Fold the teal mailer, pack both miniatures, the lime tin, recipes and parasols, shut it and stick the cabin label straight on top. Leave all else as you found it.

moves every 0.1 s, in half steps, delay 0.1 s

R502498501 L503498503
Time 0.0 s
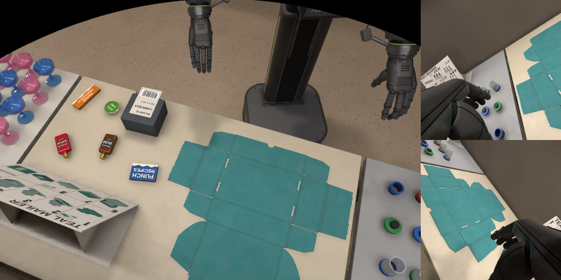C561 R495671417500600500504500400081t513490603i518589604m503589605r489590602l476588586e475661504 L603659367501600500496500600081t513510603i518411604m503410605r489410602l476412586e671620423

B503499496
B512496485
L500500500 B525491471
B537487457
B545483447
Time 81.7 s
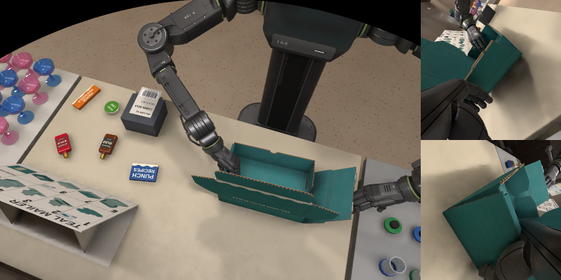C561 R510730346492591458596496472004t512529604i519545606m504546604r489546602l477545591e456671432 L598712317487596476597507477067t512501604i518420605m503422605r489421602l477420590e675651371

L400466528484516501500t501487500i500506500m500501500
L398462529483510491500t501479499i500510501m500505500e446460460
L397466531487504485500t500502500i500501500m500502500
L402486534
L409508532m500498500
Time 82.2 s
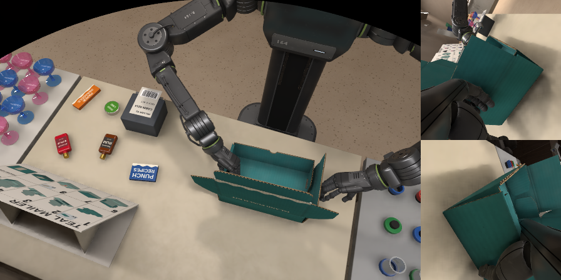C561 R510730346492590458596495472004t512529604i519545606m504546604r489546602l477545591e456671432 L578706323487594469595502469050t513489605i518427606m503425605r489423602l477423591e664644363

L425534527498500499500
L436554523t500498500i500496500m500499500r500502500l500503501
Rt505532485i497484493 L457566517494500502500t500496500r500505500e455512476
Rm500497499 L476570511494500502500t500498500i501501500m500503500r500502500e468514483
L493566504494500502500t500494500m500505500r500506500l500503500
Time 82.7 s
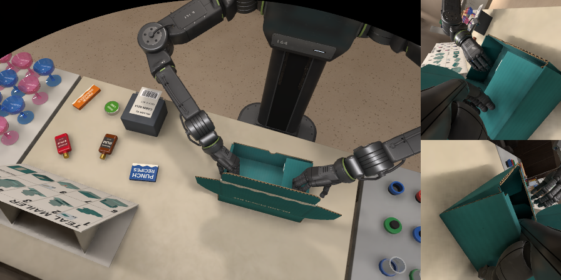C561 R509730346491591459596497471004t511528604i519543606m504545604r489545602l477545591e456671431 L564713328488593466595501469053t513495605i516432605m503427605r489426602l477427592e655644358

R502508499m500497498l500499500 L506574498t500496500i503502501m500505500l500502499
L513578494499500496500t500496500m500505500l499501499
R498504494500500500500 L498504494502500499500t500499500i503494503m500499500r500501500l500501499
Li505492504m500499500l499496499
Lt500501500i506492504
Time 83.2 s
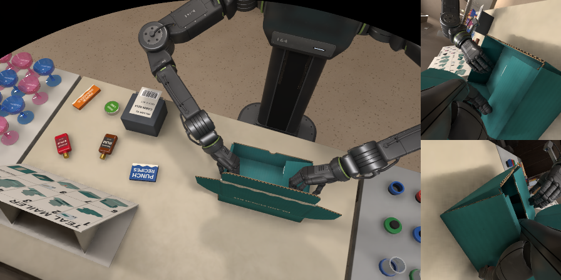C561 R509730346490591459596497471004t511528604i518543606m503545603r489545602l477545592e457671431 L563714329482592464595507469045t513491605i512436603m503430605r489430602l478433594e656647358

L499504496498500494500i505491502l499495498
L502504499i505494501
L502504501499500498500t500501500i505496500m500499500r500499500l500500499
L504504501504504507500i505499500l499497499
L507502502510508520500i504501500
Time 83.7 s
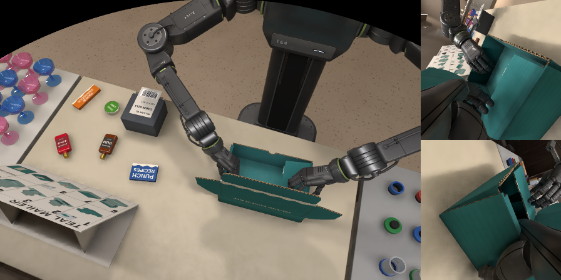C561 R509730346490591459596498471004t511528604i518544606m503545603r489546602l477546592e456671431 L562714328483592465595506469052t513492605i519425606m503430605r489430602l478432593e656647358

L511502503513512529500i502503500
L513500500515512535500
L515500500515512535500i499504500e530578524
L514500498515512535500i499504500e521566521
L510500499511510528500i498504500e513550517
